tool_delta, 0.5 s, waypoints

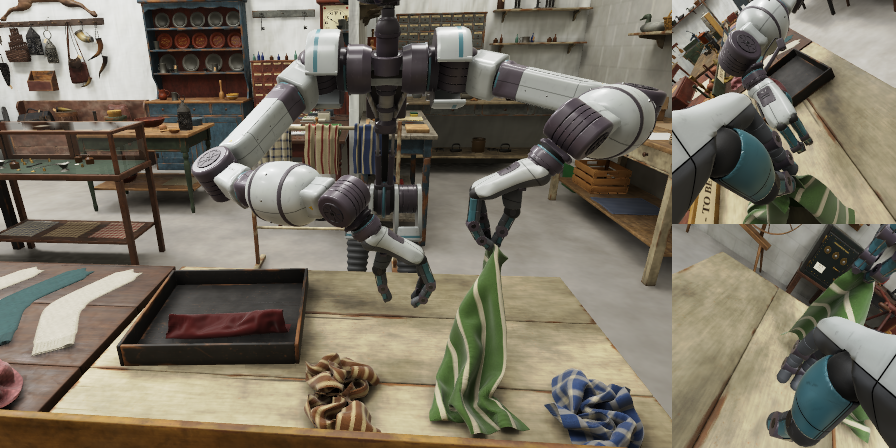R 136 502 862, 3 100 1, 99 -2 -16, 40, tips 21 28 153, 30 88 155, 6 88 154. L 300 353 823, -3 100 0, 99 3 -11, 0, tips 20 -46 154, 31 -61 154, 6 -61 155. Base. Camera 1402, -1 36 93, 100 2 0

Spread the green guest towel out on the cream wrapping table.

R525527499499484489499t500500500i500500500m500500500 L500500500t504473490i497516493m500509495 B500500500
